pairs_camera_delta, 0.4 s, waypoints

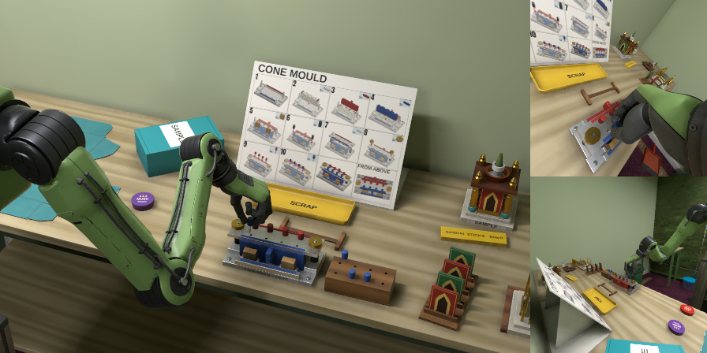R -33 93 1729, -3 81 59, 99 -4 11, 7, tips 16 35 124, 23 57 126, 6 57 125, -10 41 60. Base. Camera 1180, 1 -82 -57

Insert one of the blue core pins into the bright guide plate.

position x=+1 y=+1 z=+2 rotation rx=+0.0 ry=-1.5 rz=-2.2 grip=-7 thumb thumb_x=+0 thumb_y=+4 thumb_z=-1 index index_x=+0 index_y=-2 index_z=+0 middle middle_x=+0 middle_y=-2 middle_z=-1 ring ring_x=+0 ring_y=+0 ring_z=+0 | base forward=+0 left=+0 turn_left=+0.0
